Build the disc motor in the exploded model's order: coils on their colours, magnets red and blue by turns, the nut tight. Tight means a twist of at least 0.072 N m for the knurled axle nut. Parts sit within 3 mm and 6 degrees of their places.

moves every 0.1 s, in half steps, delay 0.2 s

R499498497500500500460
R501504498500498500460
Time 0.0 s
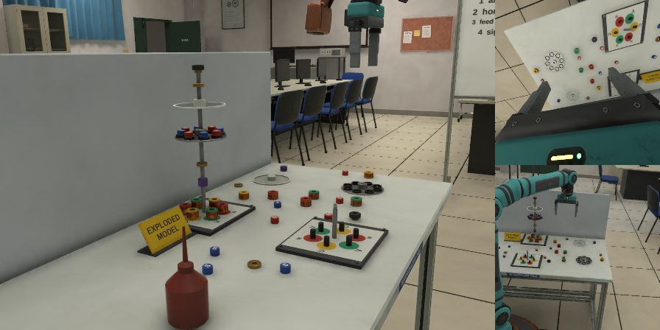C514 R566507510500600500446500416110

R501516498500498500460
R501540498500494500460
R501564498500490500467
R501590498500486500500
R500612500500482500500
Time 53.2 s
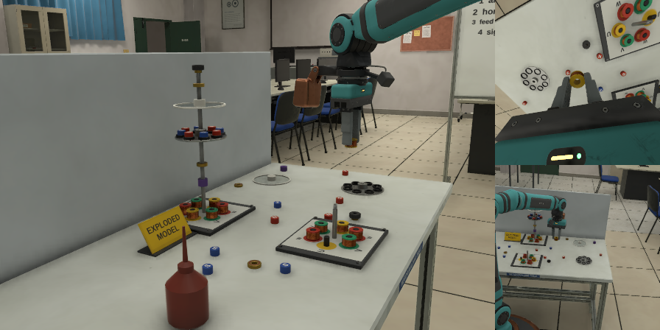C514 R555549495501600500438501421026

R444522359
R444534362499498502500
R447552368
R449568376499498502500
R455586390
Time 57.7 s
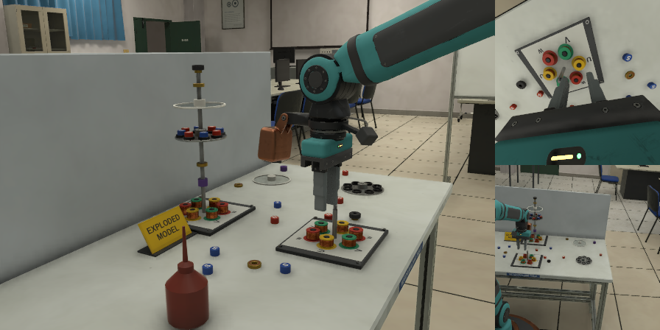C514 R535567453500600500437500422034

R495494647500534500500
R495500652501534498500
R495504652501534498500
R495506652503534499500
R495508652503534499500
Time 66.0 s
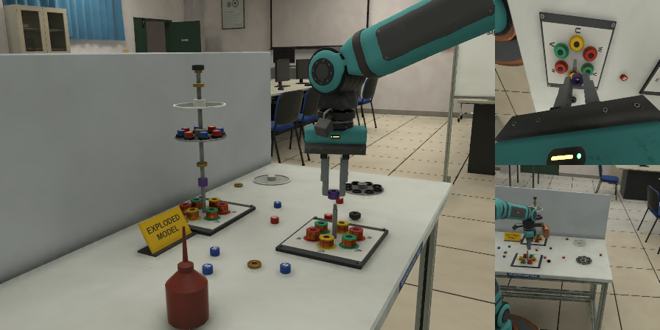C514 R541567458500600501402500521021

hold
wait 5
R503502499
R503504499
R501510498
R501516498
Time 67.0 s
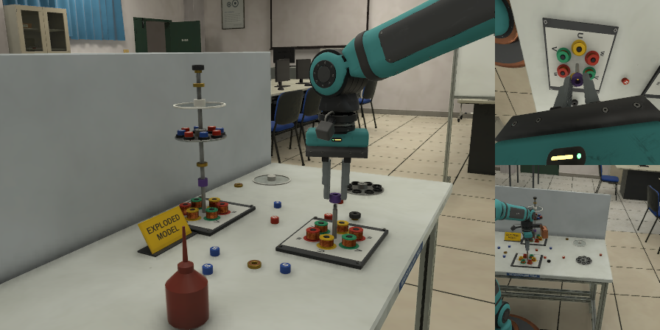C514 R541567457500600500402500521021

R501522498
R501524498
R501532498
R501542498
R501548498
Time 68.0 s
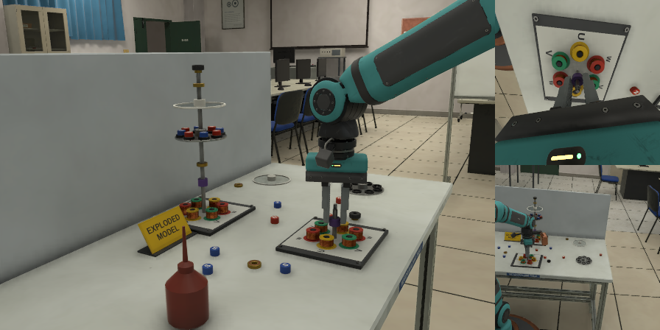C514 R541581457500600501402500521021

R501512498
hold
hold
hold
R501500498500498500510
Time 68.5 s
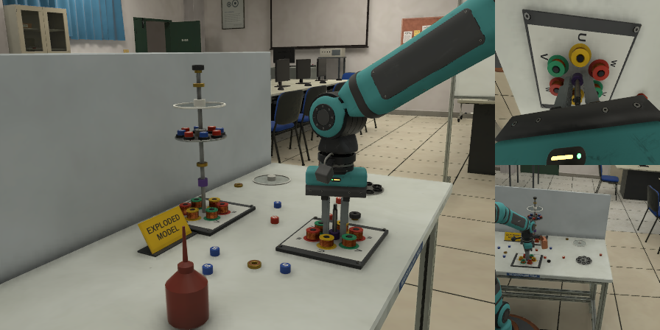C514 R541586457500600500402500521021

R501500498500498500509
hold
hold
R501492498
R500478500
R500458500
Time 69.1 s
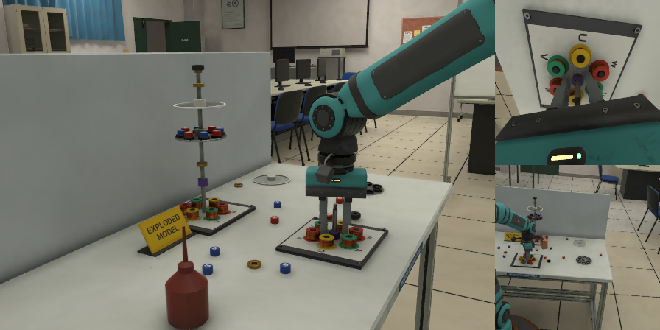C514 R541586457500600500402500520030

R503434499
R500426496
R496432488500496500500
R484452470500490500500
R468476446500478500500
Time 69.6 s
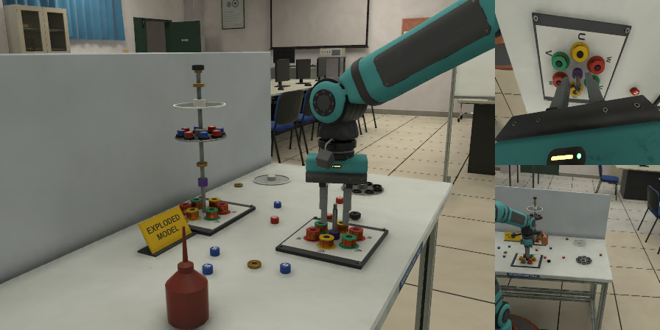C514 R541576457500600501402500520030

R450498422498468499500
R432512411500460500500
R416520412499454502500
R403526421499452502500
R394530432497452501500
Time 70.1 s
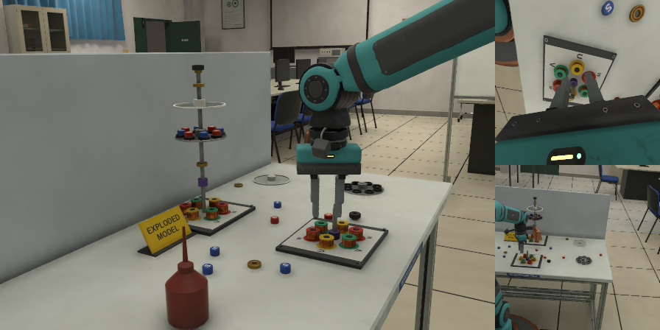C514 R532573445500600501400500502030

R387532446497452501500
R389532462499456502500
R399530475499462502500
R419528486499470502500
R441522493499480502500
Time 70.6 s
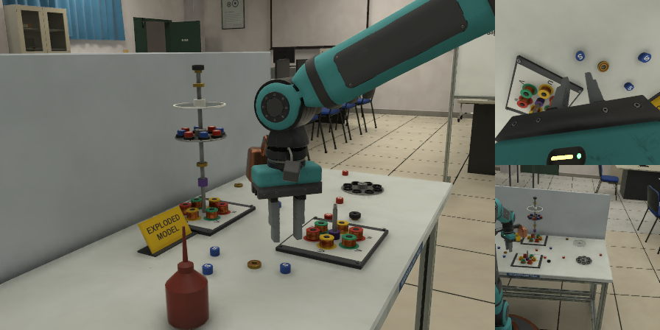C514 R511579434501600500404501471030

R464516496499488502500
R482508498
hold
hold
hold
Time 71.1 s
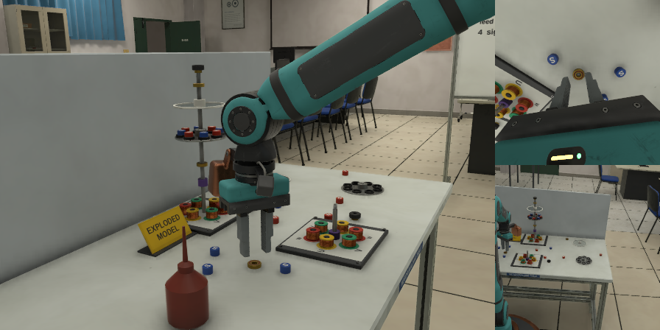C514 R502583432500600500409500459030

R500508500500500500503
R500518500
R500526500
R501528498
R503522499
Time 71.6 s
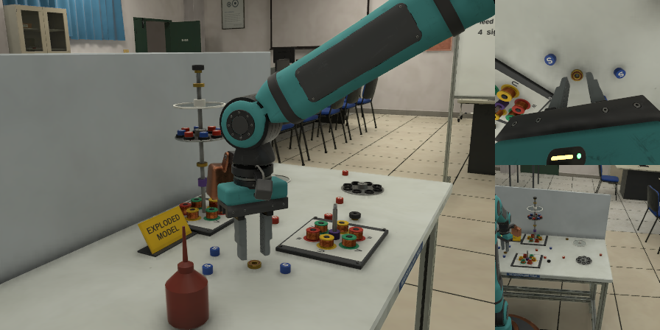C514 R501586433500600500409500459033

R503516499
hold
R500502500
hold
hold
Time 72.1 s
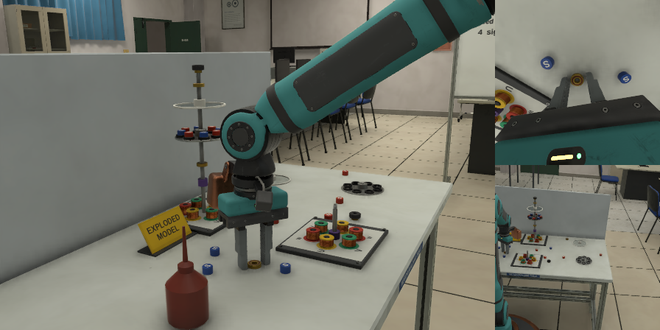C514 R501589433500600500409500459033

R501498498500500500487
hold
hold
R502498501500500500493
R502492501
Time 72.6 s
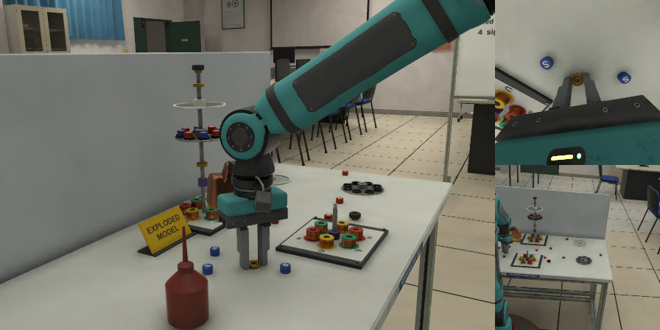C514 R501589432500600500409500459024

R503480502
R516464508502500501504
R536452521
R561440535
R583432552500500500500
R600428560
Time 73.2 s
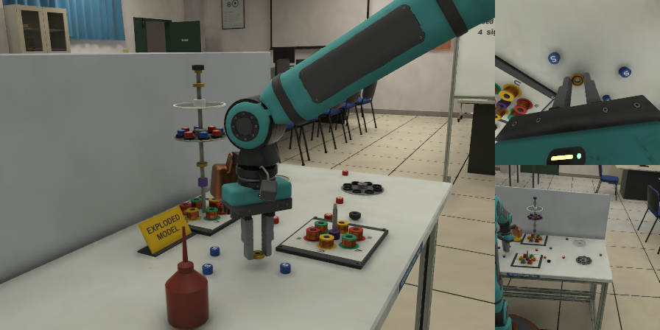C514 R505583435500600500409500459024

R610428566
R613434568
R615440569
R610454566
R600470560
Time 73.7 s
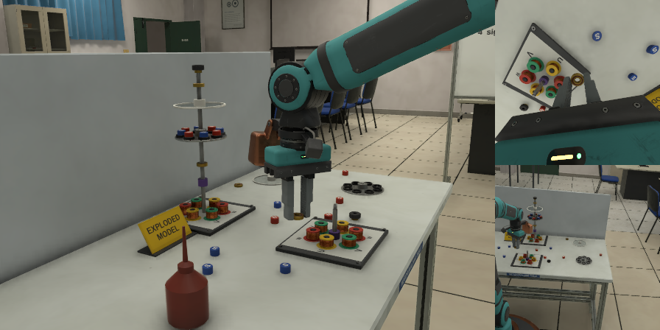C514 R526570448499600500409499459024

R578490548
R555506533
R531512518
R516510508
hold
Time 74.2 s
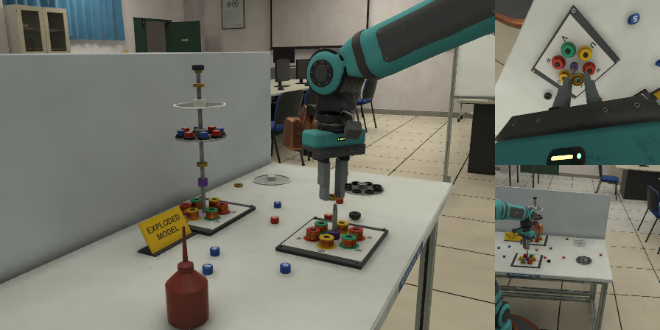C514 R540567457500600500409500459024

hold
hold
R501502498
R501506498
R501512498
R503518499
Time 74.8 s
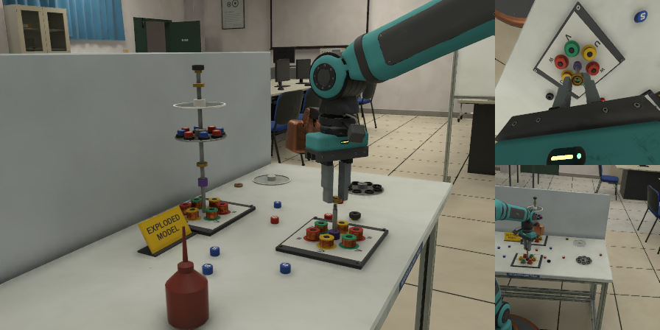C514 R541569457500600500409500459024

R503522499
R503524499
R501534498
R500544500
R501554498
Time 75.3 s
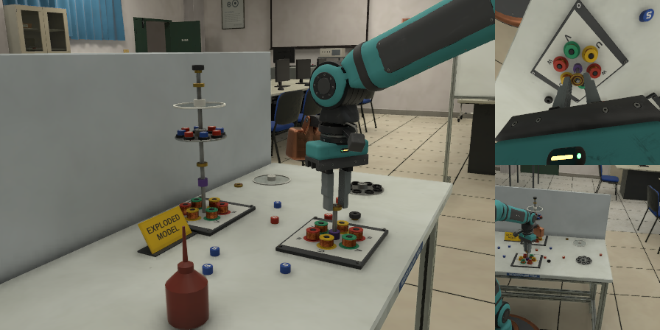C514 R541573457500600500409500459024

R501554498
R501542498
R501528498
R501514498
hold
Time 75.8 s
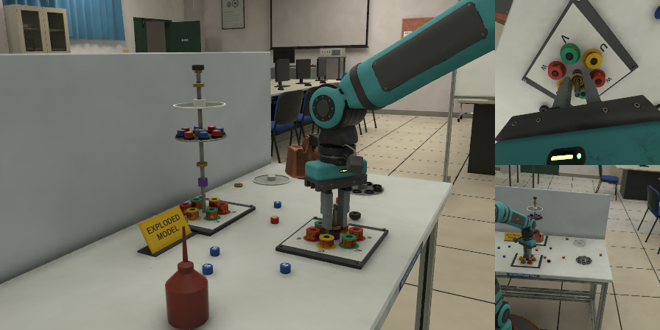C514 R541583457500600500409500459024

hold
hold
R501500498500500500510
hold
hold
hold
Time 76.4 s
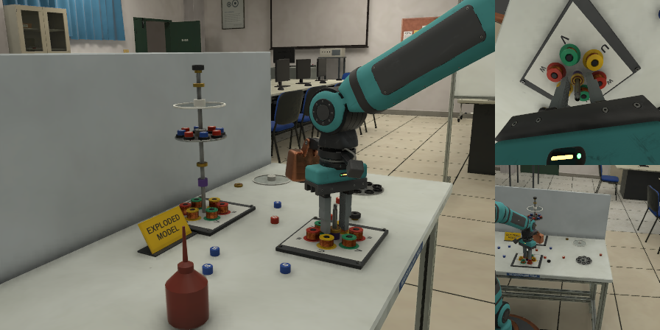C514 R541584457500600500409500459034

R502490501
R502476501
R500458500
R501438498
R502434508
R503446528500498500500
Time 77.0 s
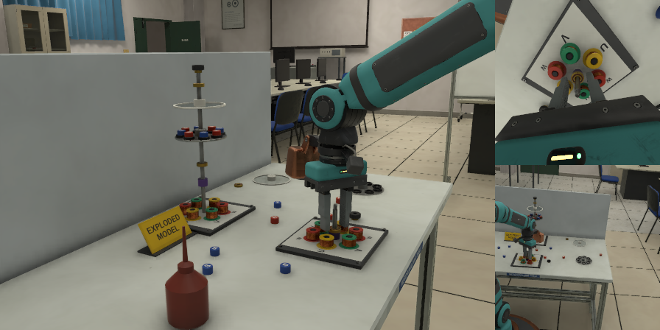C514 R541579458500600500409500459034

R507466559500496500500
R514486592500494500500
R519498617500492500500
R526504636500492500500
R532508642500490500500
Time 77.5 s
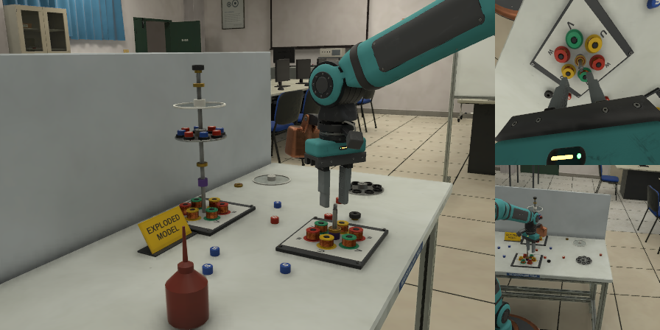C514 R542572467500600500410500457034

R538510644500490500500
R544510643503490499500
R549512641503490499500
R556512638503490499500
R561512637503490499500
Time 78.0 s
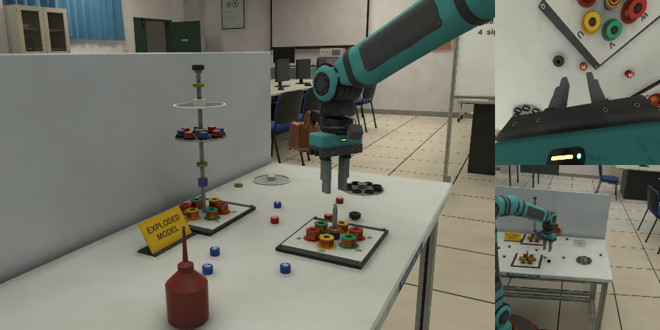C514 R549574495500600499413499452034

R566514633501490498500
R572516632501490498500
R575518627501490498500
R578518622503492499500
R574516610503492499500
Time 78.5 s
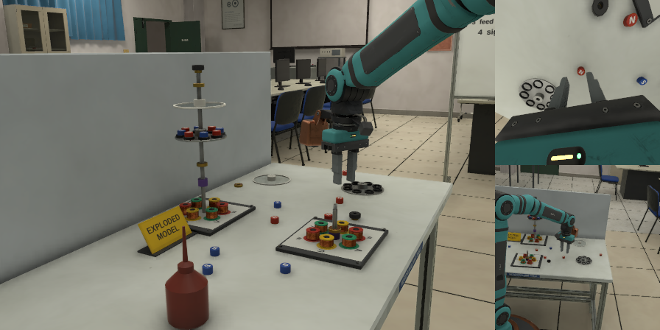C514 R561577522500600499416499446034

R568516594
R556516572501494498500
R543514552
R527508532
R514504516
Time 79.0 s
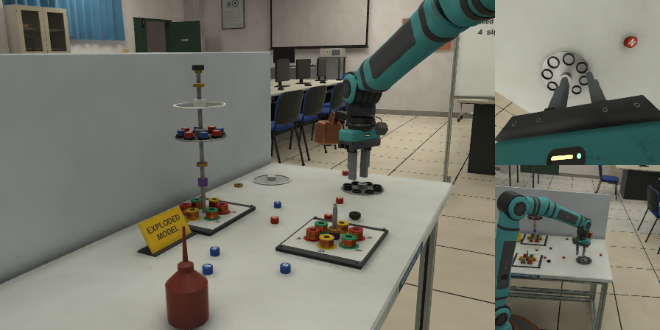C514 R574581542500600500419500442034

hold
R503498499
hold
hold
hold
hold
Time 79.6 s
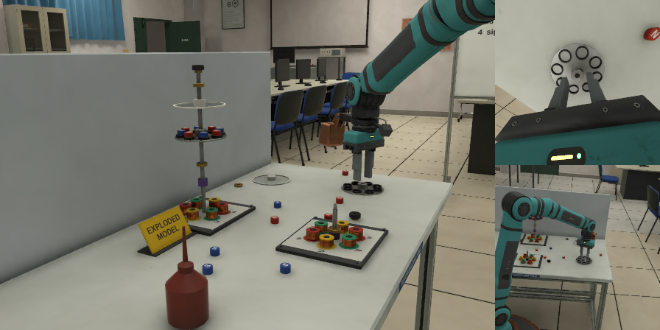C514 R577582545500600500419500441034

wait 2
R499506497
R499514497
R499522497
R501524498
R501520498
R501512498
hold
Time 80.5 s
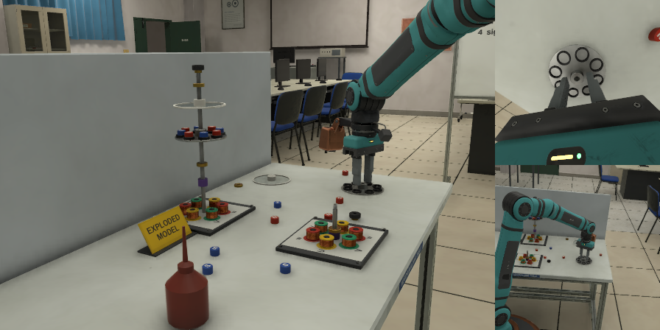C514 R577586545500600500419500441034

hold
hold
R501498498500500500485
hold
hold
hold
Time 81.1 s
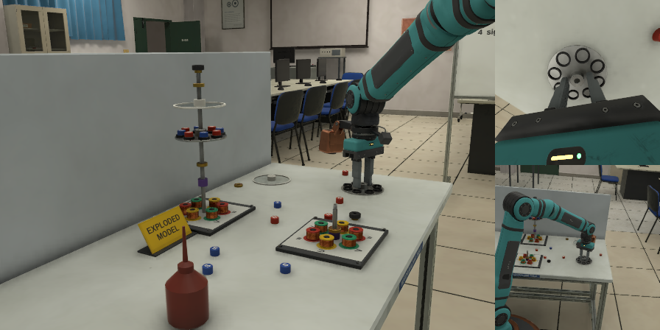C514 R577587545500600500419500441025

R499496497
R500486496
R498474489500500500490
R489462469
R478456443502498501500
R466450413
R457448389
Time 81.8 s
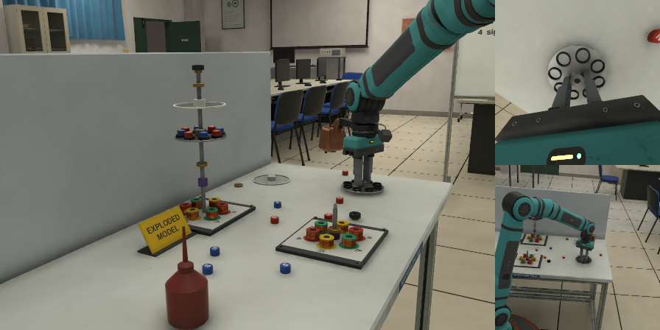C514 R576584543500600500419500441025

R452446376499498502500
R449446369
R448448366497496501500
R447450365
R448454364
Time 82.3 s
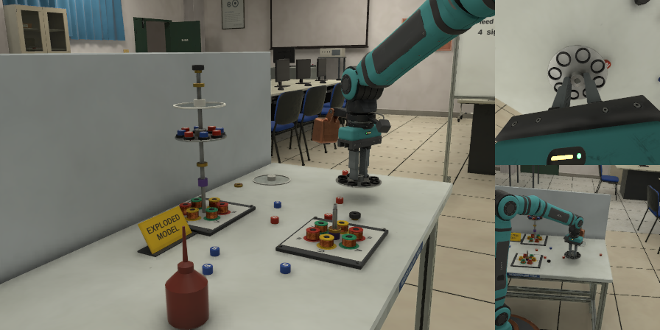C514 R567574521500600500420500440025

R448456364500498500500
R448458364
R446460363499498502500
R446464363499498502500
R446470363499496502500
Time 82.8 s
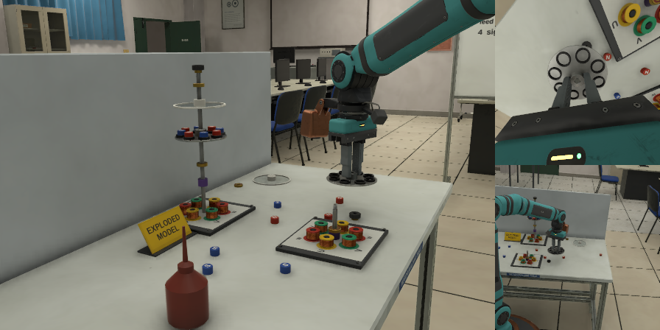C514 R556566495500600501421501439025

R446478363
R448488366
R455500382
R463514402499498502500
R472522432
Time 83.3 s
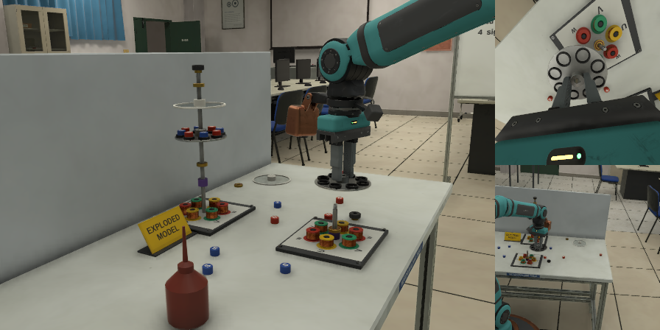C514 R546562469500600501422501437025

R482524458
R492518478
hold
R500502496
hold
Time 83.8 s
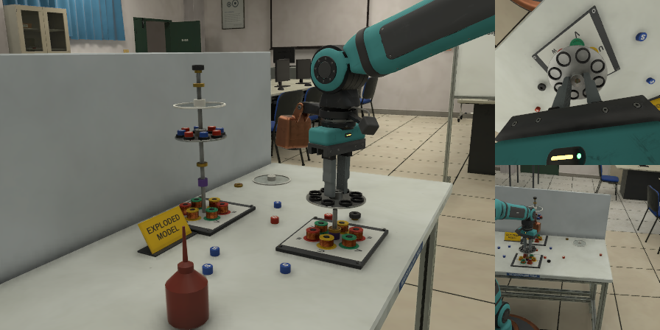C514 R541566457500600500423500436025

hold
hold
hold
hold
R502498501
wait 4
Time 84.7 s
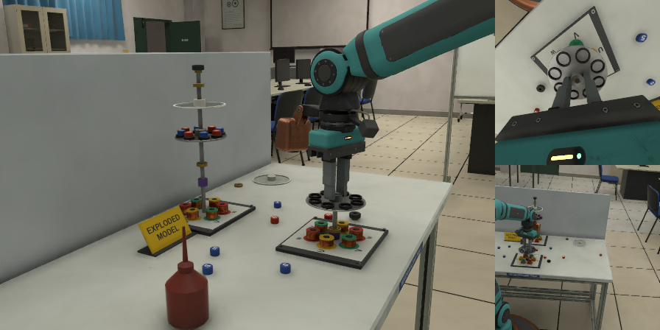C514 R541567457499600500423500436025

R500500500
R500508500
R501516498
R503520499
R503522499
R503530499
R501538498
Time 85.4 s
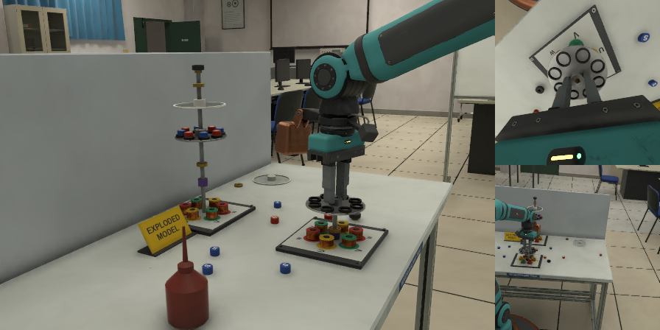C514 R541569458499600500423500436025

R501544498
R501544498
R501534498
R501524498
hold
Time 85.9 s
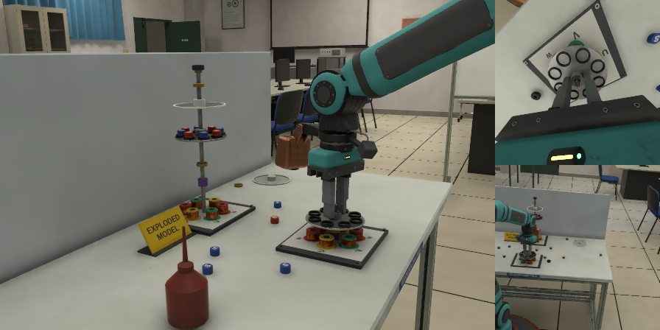C514 R541577458500600500423500436025

hold
hold
R501500498500500500510
R501500498500500500508
hold
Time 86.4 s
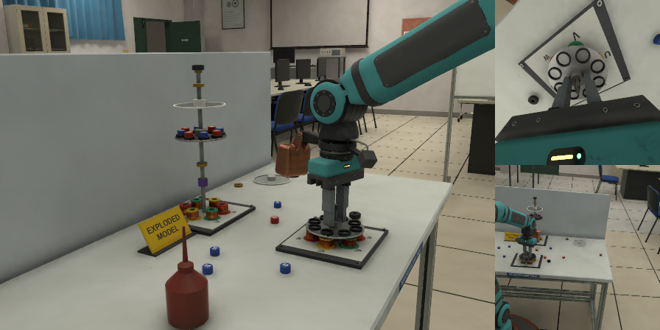C514 R541580458500600500423500436025

hold
R501496498
R503484499
R500470500
R499456502500502500500
R493448507500504500500
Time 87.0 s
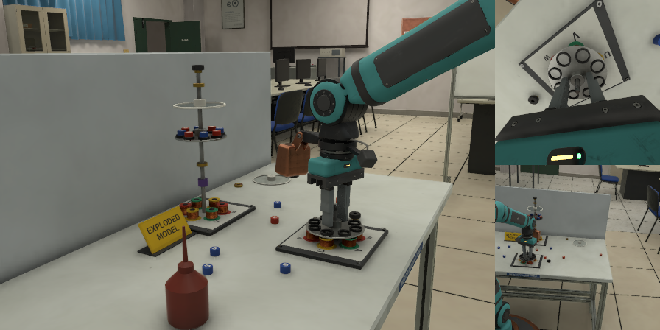C514 R541578458500600500423500436033

R476462525500512500500
R456482546500520500500
R432506568500532500500
R415522583500540500500
R407532592500542500500
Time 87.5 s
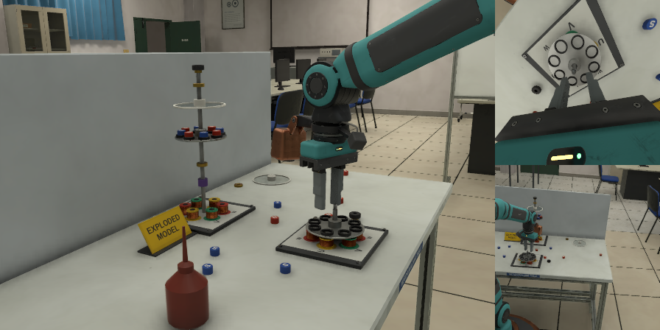C514 R535573464500600500417500444033

R407536592500542500500
R418536583500538500500
R430534567500532500500
R450530548502524501500
R467524533502516501500
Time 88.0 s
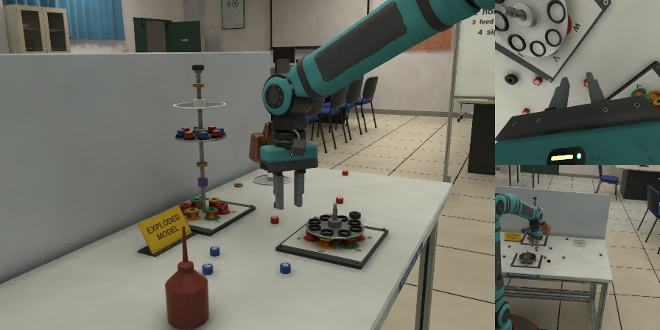C514 R518579481500600499405500469033

R482514517
hold
hold
R500498500
hold
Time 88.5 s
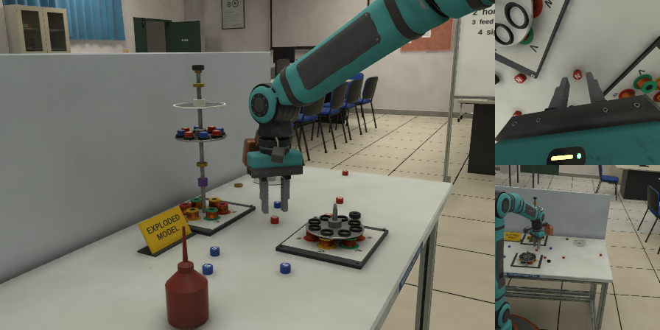C514 R514583485500600500403500475033

hold
R501508498
R501516498
R501522498
R501524498
R501518498
R501512498
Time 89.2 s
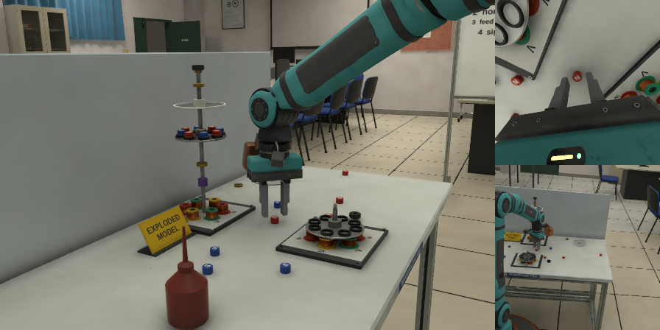C514 R514586485500600500403500475033

R501506498
hold
hold
hold
R501498498500500500480
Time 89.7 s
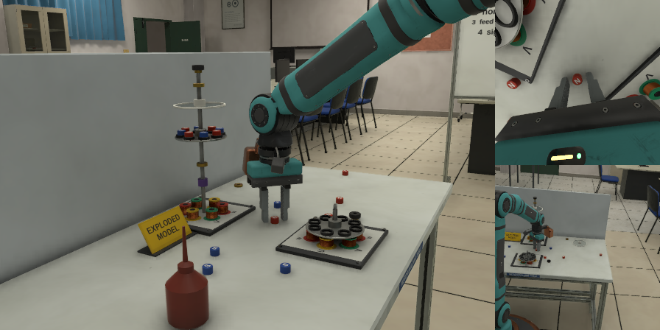C514 R514588485500600500403500475033

hold
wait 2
R501496498
R501486498500500500493
R503472495500502500504
R514454483500510500500
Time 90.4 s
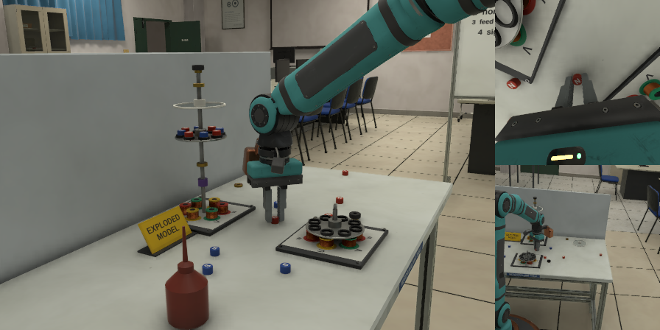C514 R514588485500600500403500475017

R526442467500518500500
R544440447500528500500
R556446432500538500500
R564462423500542500500
R565478421500544500500
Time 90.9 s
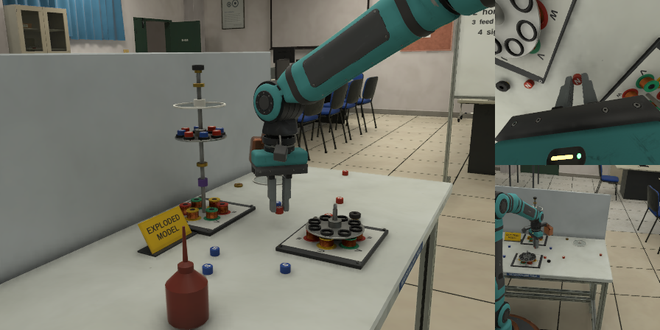C514 R518579480500600500401500486017

R560492429500540500500
R551502440500534500500
R539506454498524499500
R526508467498516499500
R515506481498510499500
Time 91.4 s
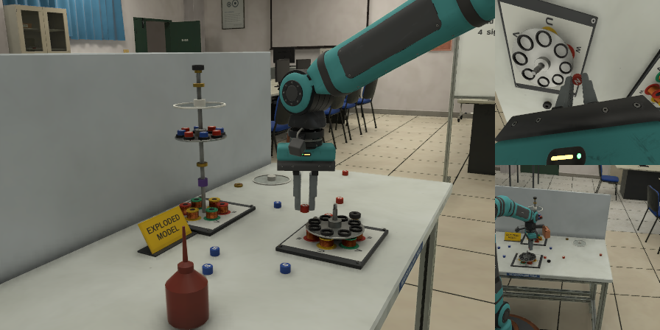C514 R529576466499600500401499513017

hold
R505500496
hold
hold
hold
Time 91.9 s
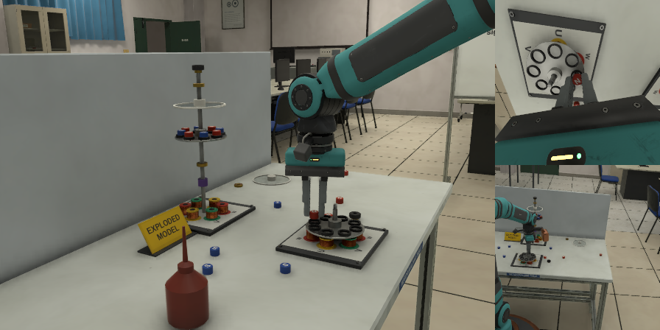C514 R532577463500600499402500519017

R501500498
R503504499
R503508499
R502510501
R500510500
R500508500
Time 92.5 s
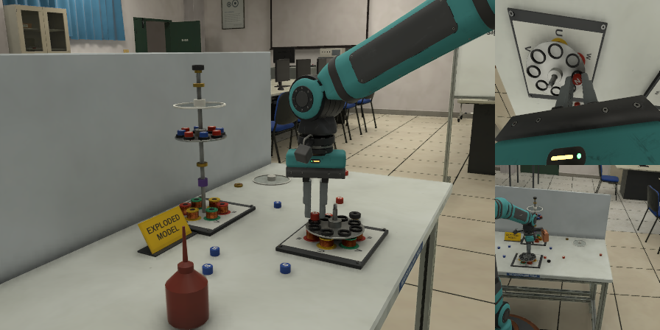C514 R532579463500600499402500519017

hold
hold
hold
hold
R501498498502500501510
R501498498502500501509
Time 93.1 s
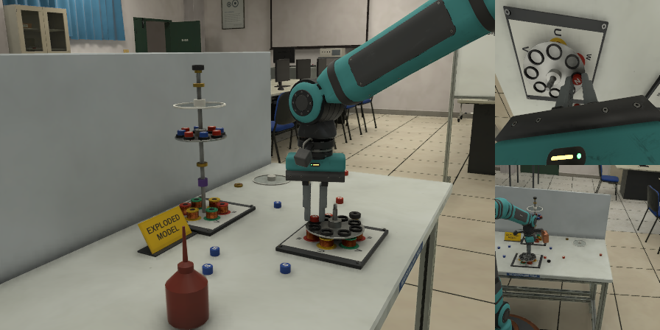C514 R532580463500600500402500519017

hold
hold
R501492498
R500480496
R493472481500498500500
R481470456500494500500
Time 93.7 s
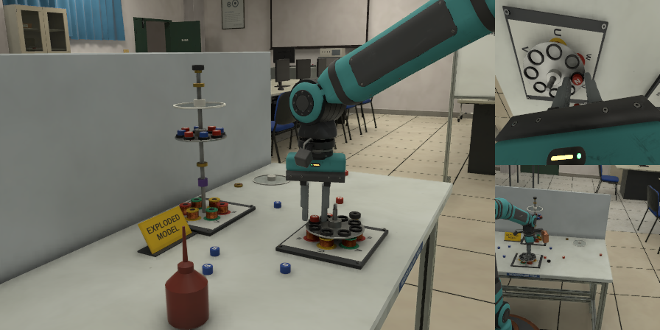C514 R532579463500600500402500519026

R464478427500488500500
R450486396500484500500
R442498379500482500500
R439510370500480500500
R443524378498482499500
